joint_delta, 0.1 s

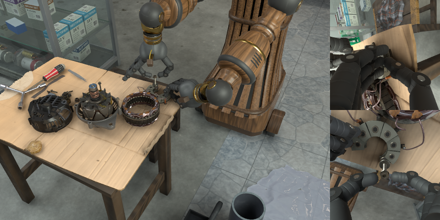R joints 8 -6 94 -6 -102 62, 493 -196 558, 0 0 -100, 46 -89 0, 19, tips 0 -19 129, 23 103 129, 0 17 130, -23 98 133. L joints 36 -14 26 45 -81 -117, 513 -111 526, -30 -79 -54, 20 50 -84, 0, tips 0 7 144, 23 -4 145, 0 -7 147, -23 -7 147. Torso joints 583. Camera 1271 288 1242, -64 -37 -68, -48 88 -2

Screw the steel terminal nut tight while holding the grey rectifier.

R501501499501499342492t500505500i500499500m500496501r500505496 L502500495500502500500t500497499i500500500m500503499r500504498
